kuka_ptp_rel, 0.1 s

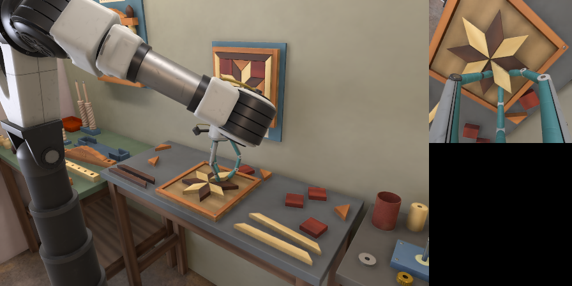R joints 44 51 -70 114 57 -86 54, 471 -225 40, 0 0 -100, 99 11 0, 41, tips 0 -26 199, 25 14 199, -22 13 199. Torso joints 495. Base. Camera -253 -787 563, 71 58 -40, 62 -78 -4

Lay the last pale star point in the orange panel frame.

GRIP(25.7)
SET_thumb({thumb_x 0.0, thumb_y -2.8, thumb_z 0.3})
SET_index({index_x 4.6, index_y 1.5, index_z 1.7})
SET_middle({middle_x -3.0, middle_y 0.7, middle_z 0.1})
